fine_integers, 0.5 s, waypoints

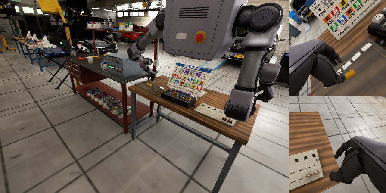R 355 -282 249, -1 39 -92, 72 -64 -27, 23, tips 15 20 124, 23 73 125, 5 43 74, -11 40 66, -27 38 59. L 388 612 113, 0 0 -100, -99 14 0, 31, tips 15 -24 124, 23 -70 125, 5 -69 125, -13 -70 122, -33 -70 109. Base. Camera -675 -312 631, 65 61 -46, 70 -71 4
35539,-28234,24920,-25437,-10788,-2117,2349,1482,1984,12443,2285,7329,12545,500,4338,7418,-1129,3985,6593,-2704,3759,5937,38822,61161,11280,-20570,23716,14,3083,1473,-2376,12390,2252,-6977,12510,500,-6939,12493,-1284,-7021,12176,-3297,-7039,10910,0,0,0

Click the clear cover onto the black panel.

35497,-28163,24885,-25443,-10784,-2102,2358,1478,1942,12439,2300,7337,12532,500,4363,7475,-1128,3967,6654,-2709,3778,5973,38172,61874,6370,-20774,23534,7,3121,1478,-2346,12395,2210,-6993,12510,500,-6881,12511,-1313,-7037,12181,-3279,-7029,10908,0,63,6
